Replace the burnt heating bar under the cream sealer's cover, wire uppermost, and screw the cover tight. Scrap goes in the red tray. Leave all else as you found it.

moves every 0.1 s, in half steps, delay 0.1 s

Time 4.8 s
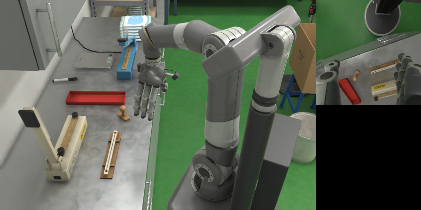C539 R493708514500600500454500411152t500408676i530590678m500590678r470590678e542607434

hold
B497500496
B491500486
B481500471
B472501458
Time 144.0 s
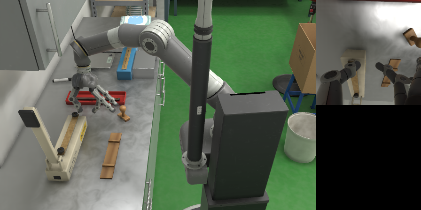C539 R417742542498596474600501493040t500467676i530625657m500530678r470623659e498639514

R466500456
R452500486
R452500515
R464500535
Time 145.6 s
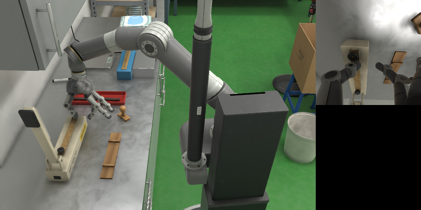C539 R412742533498597474600500494037t500470675i530625657m500530678r470623659e495640510

R475504542t500496501
R492506529t500495502
hold
hold
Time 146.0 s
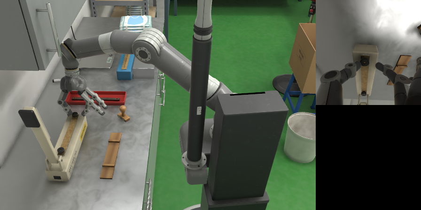C539 R405742538498597474600500494039t500468675i530625657m500530678r470623659e491647514

R503500504
R497502505500490500500t500503499m500497499r500502498
R486506504500462500500t500509497i500496503m500490497r500499500
R482508500500440500500t500513496i500493506m500483495r500495504
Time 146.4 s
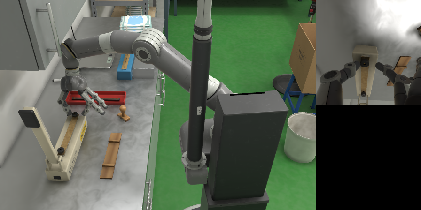C539 R406742539498597474600500495043t500464677i530625657m500530678r470623659e491648514

R488508498500434500500t500517495i500493506m500477492r500493506
R496506499500444500500t500516496i500492506m500480493r500493505
R500502500500470500500t500514497i500492506m500482494r500495504
R500502500i500492506m500482494r500495503
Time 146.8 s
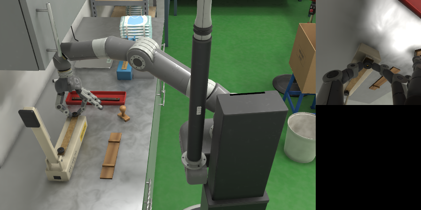C539 R403744540510597476591500541020t500475674i530617663m500518674r470614666e485659517

Rt500514496i500492505m500481493r500494504
R502502500500512500500i500492505m500480492
R504504499500542500500i500492505r500494503
R504504499500568500500i500492505
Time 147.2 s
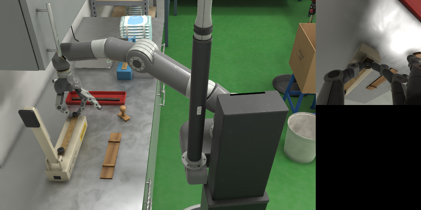C539 R403744540511597476591500541019t500476675i530607670m500518675r470607670e485659517

R504502499500578500500i500492504r500496502
R504502499500578500500i500494503r500495503
R504504499500578500500i500495502r500494503
R504504499500566500500i500496502r500496502
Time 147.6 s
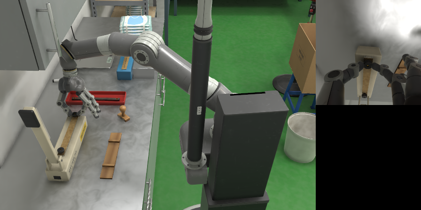C539 R403744539497597474599500490019t500476675i530598675m500518675r470602673e490649514

R502502500500538500500
Rr500498501
hold
hold
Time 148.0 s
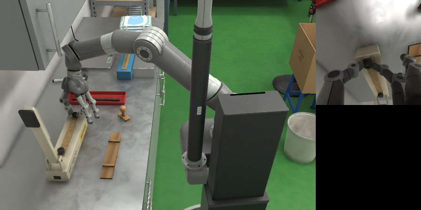C539 R403744539489597476592500461019t500476675i530595676m500518675r470598675e492644511

R500500500500500500500
hold
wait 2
R500502500t500510497m500486495
R500502502500500500500t500503499m500496499
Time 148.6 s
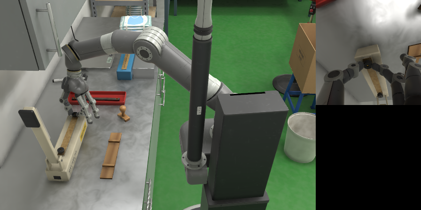C539 R403744539490597476592500462019t500476675i530595677m500518675r470596676e492644511

R500502502500498500500t500499500m500501500
R500502502500498498500t500498500m500502500
R502502500500496498500t500496500m500503500
R502500500500496500500t500499500m500499500
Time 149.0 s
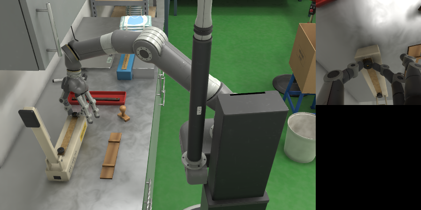C539 R403744539490597476593500463022t500475675i530595677m500520676r470596676e492645511

R500488500t500494500i500504498m500506500r500504498
R502472500t500486501i500516491m500516502r500516491
R509456495502498500500t500477501i500517491m500526502r500520487
R523446489504492499500t500474501i500516490m500529502r500520486
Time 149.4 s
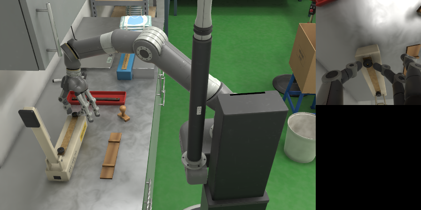C539 R403741539491597476594500465033t500469675i530599675m500526676r470601674e492644511

R552454479508486497500t500480500i500516489m500521501r500514490
R579466473510482497500i500513490m500512500r500510492
R597476471510480497500i500510492m500505500
R605480471510482497500i500504496
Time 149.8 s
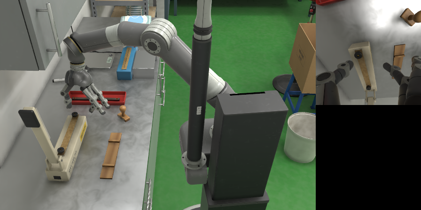C539 R414732535494598480596501473085t500445676i530620661m500553678r470622660e501633505

R608482475510484497500i500503497r500502498
R610480477509484495500i500504496
R606478479509486495500i500503497
R597480485508488497500i500503497
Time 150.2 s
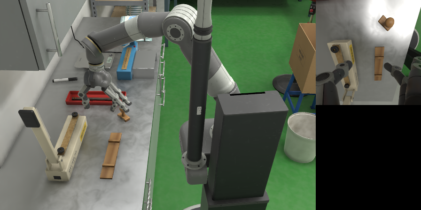C539 R437727530497599487599501486089t500443676i530621660m500555678r470624657e520619498

R573482488504490497500
R548486493502494498500i500503497
R522492497
hold
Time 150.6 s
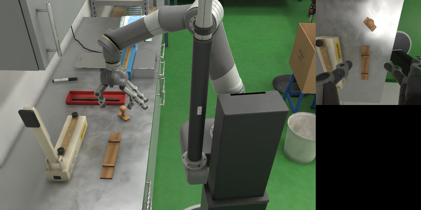C539 R454723527498600491600501493089t500443676i530620661m500555678r470625657e535612495

Ri500503497
hold
Ri500503497
Ri500503497
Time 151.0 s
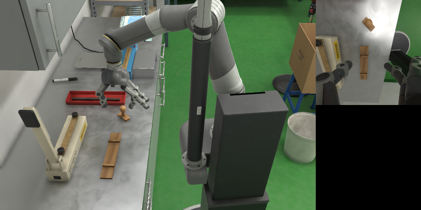C539 R454723527499600491600501493089t500443676i530618662m500555678r470625657e536612494

Ri500503497
hold
Ri500505496
Ri500506495
hold
Ri500505496
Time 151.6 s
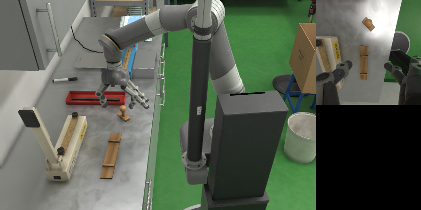C539 R454723527499600491600500493089t500443676i530618663m500555678r470625657e535612494

Ri500505496
hold
Ri500503497
Ri500503497
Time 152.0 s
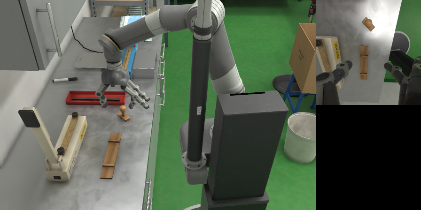C539 R454723527499600491600500493089t500443676i530622659m500555678r470625657e535612494

hold
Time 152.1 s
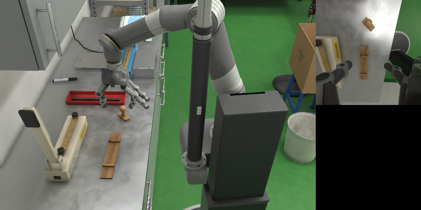C539 R454723527499600491600500493089t500443676i530622659m500555678r470625657e535612494

Ri500504496
hold
hold
hold
Ri500505496
hold
Ri500503497
done
